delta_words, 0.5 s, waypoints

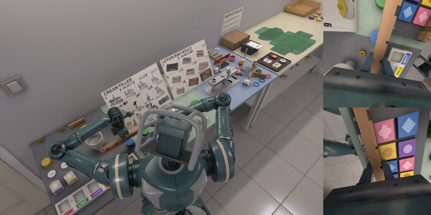R -10 1009 650, 0 100 0, -62 -1 79, 29. L -266 945 642, 0 100 0, 62 0 -79, 25. Base. Camera 1056, -3 73 68, 100 5 0

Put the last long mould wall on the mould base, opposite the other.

R up 8 tipaway 0 open 6 L right 8 up 2 away 5 close 25 B500500500
